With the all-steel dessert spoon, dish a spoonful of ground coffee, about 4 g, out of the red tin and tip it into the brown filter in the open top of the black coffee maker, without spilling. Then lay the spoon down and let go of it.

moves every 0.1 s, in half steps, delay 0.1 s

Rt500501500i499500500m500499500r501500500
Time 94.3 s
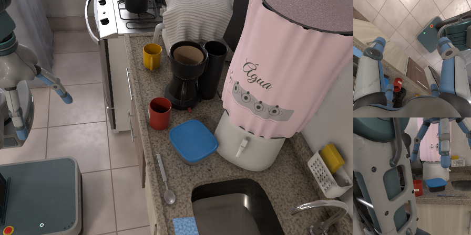C550 R422639370500600500480500598161t500407658i593500658m500593658r407500658e363612385

R504502501500504500500t500512500i488500500m500488500r512500500
R508504501500508500500
R518510503500518500500t500511499i489500499m500489499r511500499
R528516505500530500500t500511499i490500499m500490499r510500499
R540522505500542500500t500512500i489500500m500489500r511500500
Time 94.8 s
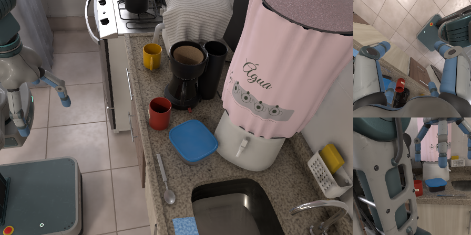C550 R425641370500600500492500600138t500422657i579500657m500579657r421500657e365612385

R550528506500554500500t500512500i488500500m500488500r512500500
R556532507500560500500t500513500i488500500m500488500r512500500
R558534508500562500500t500512500i488500500m500488500r512500500
R558534508500564500500t500512500i488500500m500488500r512500500
R558534508500564498500t500512500i488500500m500488500r512500500
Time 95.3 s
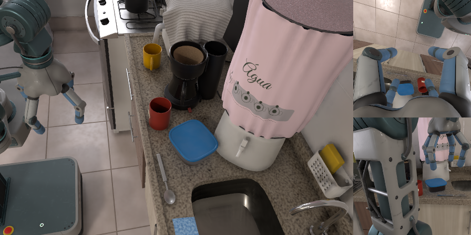C550 R439649372499600500544500590101t500442657i561500658m500561658r439500658e375612386

R557534510498564498500t500512500i488500500m500488500r512500500
R555534509498564500500t500512500i488500500m500488500r512500500
R556534507500564500500t500512500i488500500m500488500r512500500
R554534507500564498500t500512500i488500500m500488500r512500500
R552534507500564498500t500512500i488500500m500488500r512500500
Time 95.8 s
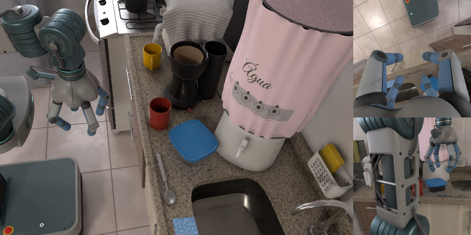C550 R454658374500600500587500550064t500461657i544500658m500544658r456500658e386613388

R551534509500564500500t500511500i487500500m500487500r513500500e541506499
R554534507500564500500t500505500i487500500m500487500r513500500
R550534506498564498500t500504500i494500500m500494500r506500500
R549534508498564498500t500501500
R549534508500564500500t500507498i491500497m500491497r509500497
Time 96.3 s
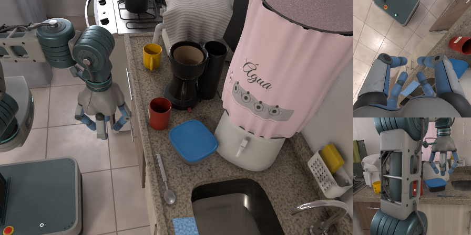C550 R467667376500600500600500494040t500472658i530500658m500530658r470500658e398614389

R548534504500564500500t500501499i497500499m500497499r503500499
R546534506498564498500t500506498i490500497m500490497r510500497
R543534507498564498500t500498501i502500501m500502501r498500501
R543534507500564498500e538508512
R544536505500564498500e539508511
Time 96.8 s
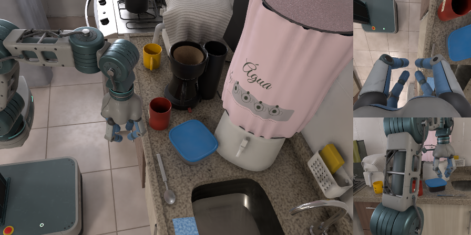C550 R481677377500600500576500435034t500474657i526500657m500526657r474500657e409617391

R541534507500564500500
R539532507500564500500
R538534504500564498500t500499500
R538534504500564498500
R536534506500564498500
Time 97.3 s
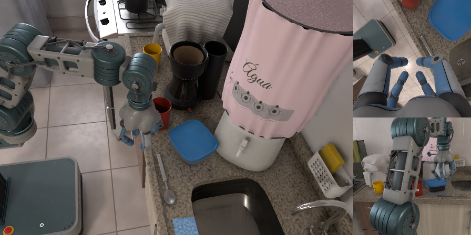C550 R490685379500600500533500405036t500473657i527500657m500527657r473500657e420620393

R534534506498564500500
R530534505498566500500
R528534505500564498500
R524534502500562498500
R520528501500556500500
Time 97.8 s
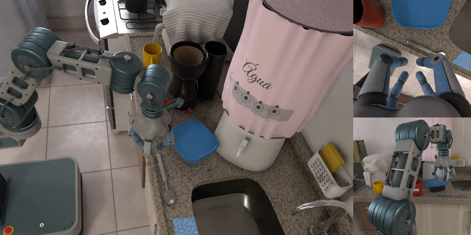C550 R498694380500600500475500403036t500472657i527500657m500527657r473500657e428624396

R516524503500546500500
R512518502498534500500
R506510501498522498500
R504506501500512498500
R500502500
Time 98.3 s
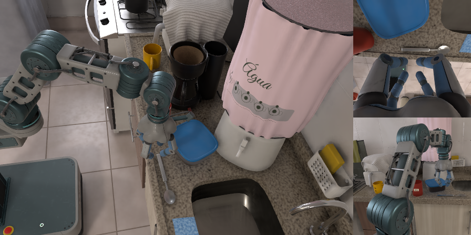C550 R501698380500600500449500414036t500472657i527500657m500527657r473500657e431625397

R500500500500500500500
hold
hold
hold
R508520503t500504500i496500500m500496500r504500500
R517542507
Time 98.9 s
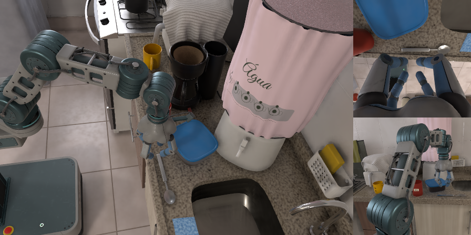C550 R501699380500600500449500414036t500472657i527500657m500527657r473500657e431626397

R525566510t500504500i496500500m500496500r504500500
R525576508t500505500i496500500m500496500r504500500
R515572505i496500500m500496500r504500500
R508558503t500501500i499500500m500499500r501500500e515518492
R504536501t500507497i489500495m500489495r511500495
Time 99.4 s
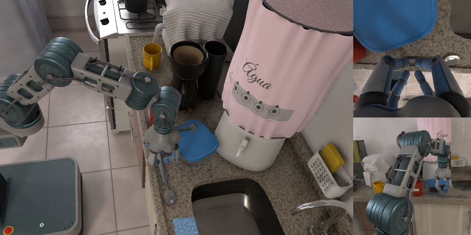C550 R506716382500600500449500414023t500480657i521500657m500521657r479500657e438632397

R500520498t500502500i498500500m500498500r502500500
R500510500t500507497i489500495m500489495r511500495
R500506500t500513493i480500489m500480489r520500489
R500504500t500502499i497500499m500497499r503500499
Rt500504498i493500496m500492496r507500496
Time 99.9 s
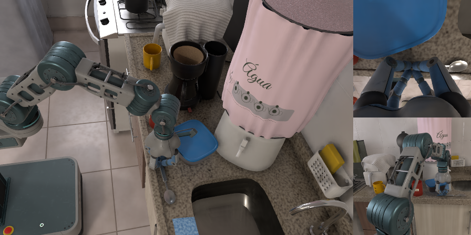C550 R506720382500600500449500414003t500488653i510500653m500511653r490500653e439633396

Rt500494503i506500503m500505503r494500503
Rt500494503i508500504m500507504r492500504
hold
Rt500496503
R500504500t500499501m500505502
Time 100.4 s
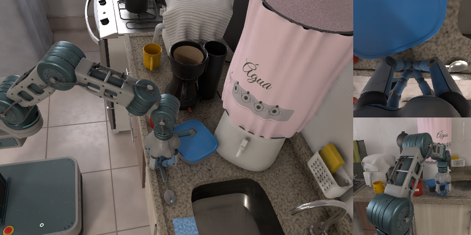C550 R506720382500600500449500414014t500482657i518500657m500515656r483500657e439633396

R501506496m500506502
R504506488m500506503
R510504479m500507503
R515504470m500508504
R517504470m500509504
R514506474r501500500
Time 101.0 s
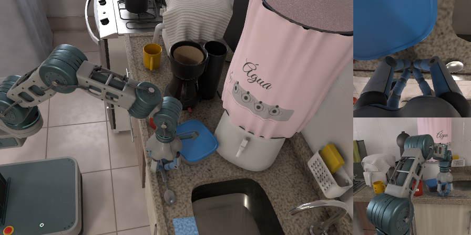C550 R508720378500600500449500414016t500481658i519500657m500516656r480500658e441636394

R512502480t500490500i510500500m500520503r490500500
R506496487m500523503r489500499
R501494494m500522502
Rm500505500r497500500
Rm500494499
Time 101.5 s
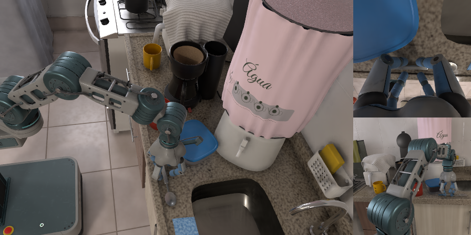C550 R510719375500600500449500414047t500472658i528500657m500538659r470500657e442637392

Rm500491499
Rm500493499r501500500
R499500504t500501500m500498499
R493500515t500505498i494500498m500493497r507500498
R489502529500502500500t500501500i499500500m500498500r501500500
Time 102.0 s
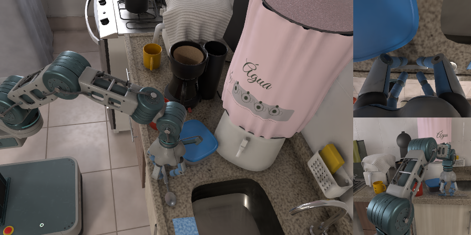C550 R510719375500600500449500414039t500472658i528500657m500529658r471500657e441636393

R487502530t500504498i493500497m500492497r507500497
R490502523t500498501i502500501m500502501r499500501
R496506512t500499501i502500501m500501501
R499510504i503500502
Rm500501501
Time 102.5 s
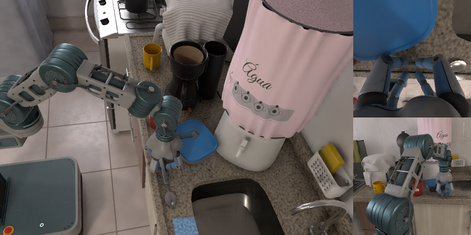C550 R507720381500600500448500415034t500473657i526500657m500526657r474500657e440634395

R500506500
Rr499500500
hold
Rr498500500
Rt500505500i495500500m500495500r504500501
Rt500506500
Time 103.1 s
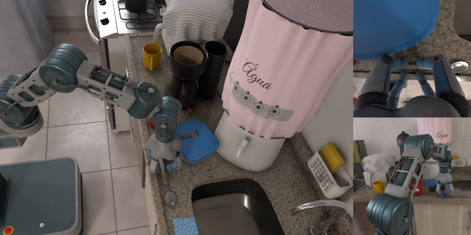C550 R507721381501600501448501414035t500473658i527500658m500526658r474500657e440634395

Rt500506500i494500500m500495500
Rt500506500i494500500m500495500r505500500
Rt500506500i494500500m500495500r506500500
Rt500501500i494500500m500494500r506500500
Rt500506497i492500496m500492496r508500496
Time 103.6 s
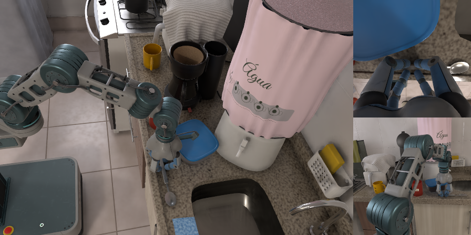C550 R507721381500600500448500415020t500481659i519500658m500520658r480500658e440634395

Rt500507496m500491495r509500495
Ri493500496m500493496
Rt500505498i494500497m500493497r507500497
Ri492500497m500492497r508500497
Rt500506498i491500496m500491496r509500496
Rt500507497i490500495m500490495r510500495
Rt500508496i489500494m500489494r511500494
Rt500509496i488500494m500487494r513500494
Ri487500493m500486493r514500493
Rt500510495i485500492m500485492r515500492
Rt500511494i484500491m500484491r516500491
Ri483500490m500483490r517500490
R498496500t500512494i482500490m500482490r518500490
R496486499498496498500t500513493i481500489m500481489r519500489
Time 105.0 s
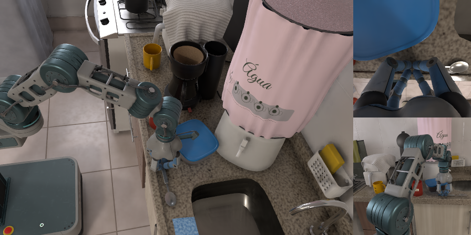C550 R507721381500600500448500415012t500485657i515500656m500516657r485500657e440634396

R494468499498488498500t500514492i480500488m500480488r520500488
R492454499499480496500t500515492i479500487m500478487r522500487
R492448499499468496500t500515491i478500486m500477486r523500486
R490446498497458495500t500516491i477500485m500476485r524500485
R492446499497452495500t500517490i476500484m500475484r525500484
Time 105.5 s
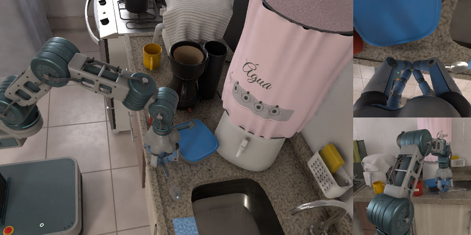C550 R505710380504600499469500405012t500485657i515500656m500516657r485500657e434628396

R492450501497450495500i475500484m500474484
R491454503496448497500t500518490i474500483m500473483r527500483
R491458503494446497500t500519489i473500482m500472482r528500482
R493460505494446497500t500520488i472500481m500471481r529500481
R492460509494446499500i471500480m500470480r530500480e480490497
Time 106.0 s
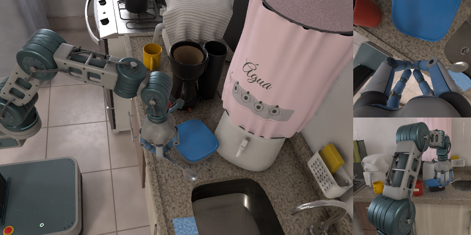C550 R503697381509600498521496402012t500485657i515500656m500516657r485500657e428624396

R492460513494446499500t500521487i470500479m500469479r531500479
R492462513496448499500t500522487i469500478m500468478r532500478
R493464517496448499500t500522486i468500477m500468477r532500477
R495464519494446499500t500523485i467500476m500467476r533500476
R497464520492446499500t500524485i466500475m500466475r534500475
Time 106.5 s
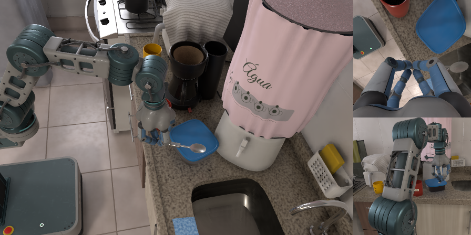C550 R502688385511599498560491421012t500485657i515500656m500516657r485500657e423621397

R498466522492448499500t500524484i465500474m500465474r535500474
R500468524490448500500t500525484i464500473m500464473r536500473
R500470524488448500500t500526483i464500472m500463472r537500472
R499472528484450497500i463500471m500462471r538500471
R501474529482450497500
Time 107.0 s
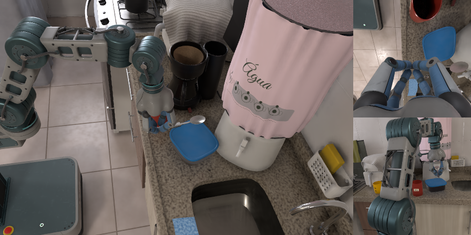C550 R502679391514599494589484458012t500485657i515500656m500516657r485500657e421619403

R503474529480450499500
R503476529478452500500
R503478529476452500500
R503480529475454502500
R506482527473454502500
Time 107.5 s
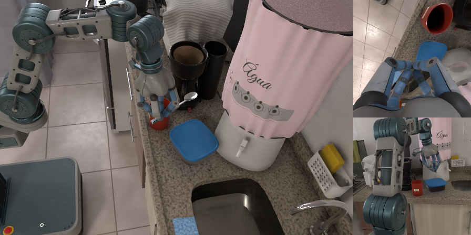C550 R503672398520597483598480504012t500485657i515500656m500516657r485500657e422618416

R507484530471454503500
R505484529471456505500
R506486527469458505500
R508488526466458507500
R506488523466458509500
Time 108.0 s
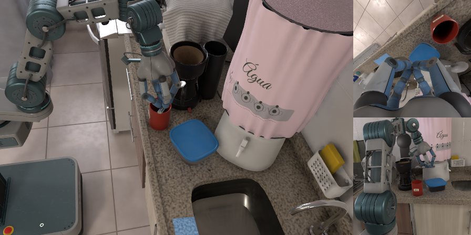C550 R505668405527591469588490547012t500485657i515500656m500516657r485500657e424619430

R510488526466460509500
R510490524466462509500
R508490524464462510500
R508490524462464512500
R510490524460468512500
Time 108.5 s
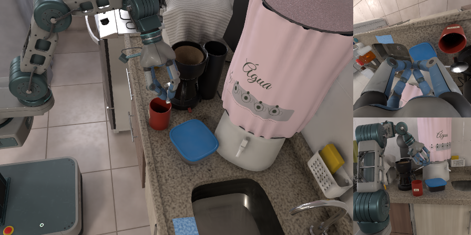C550 R507665411533581452565517574012t500485657i515500656m500516657r485500657e425620441

R512492522458470511500
R511494520456472509500
R511496518454476507500e490502545
R510496514459482505500e490504547
R508498513465486504500
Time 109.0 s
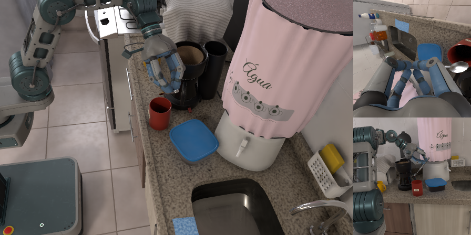C550 R511662415541562433545550574012t500485657i515500656m500516657r485500657e424621452

R505500507473490502500
R504500501484494501500
R502500500492498501500
hold
hold
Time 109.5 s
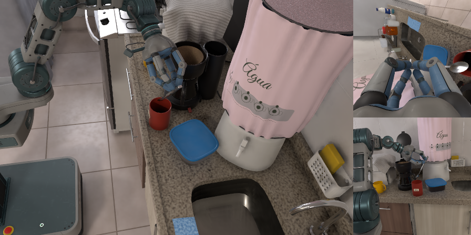C550 R512662416543553427541561568012t500485657i515500656m500516657r485500657e423622455

hold
R492514511488498490500
R486532524475498482500
R480552533469498479500
R483566532467500480500
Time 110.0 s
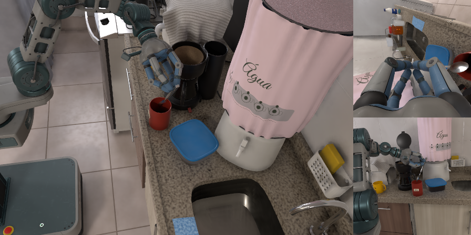C550 R509668420549537421546566560012t500485657i515500656m500516657r485500657e422622460

R483574528469500481500e529546572
R486574526472500483500
R487564520480500488500
R492552509487500492500e521548544
R498534500496500497500e508528528
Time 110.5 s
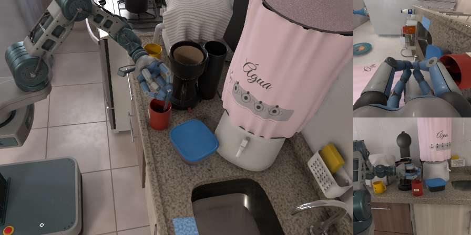C550 R506684425552513416555570545012t500485657i515500656m500516657r485500657e430635475

R498516502504500503500
R503506492513500508500
R507502485520502513500
R508500487526500516500
R508502491526500516500
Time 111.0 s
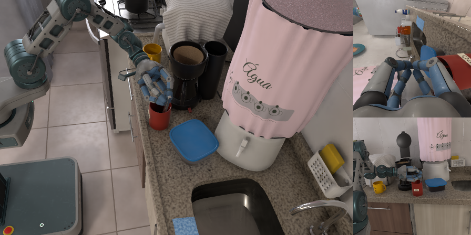C550 R507687423551527418550568553012t500485657i515500656m500516657r485500657e427631472

R506504489526500516500
R506506491524500514500
R503506492522500514500
R503506494520498512500
R502506498517498509500
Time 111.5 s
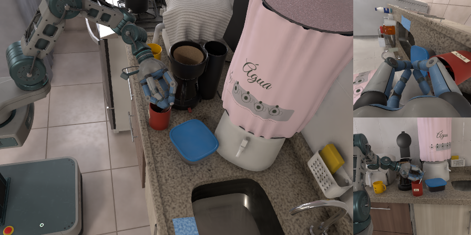C550 R508689421546550427541561568012t500485657i515500656m500516657r485500657e424625464

R500504498513500508500
R503498496511500508500
R506490491511500506500
R511484482515500509500
R514480474520500512500
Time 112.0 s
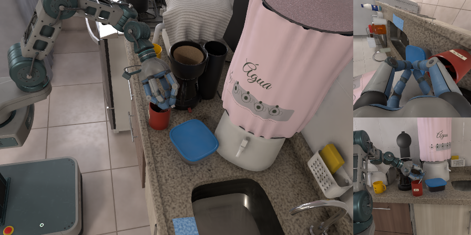C550 R510688419542561433537556574012t500485657i515500656m500516657r485500657e423623459

R519482471526500516500
R519484469530500517500
R520492467531500519500
R520500467533500520500
R520508467535500520500
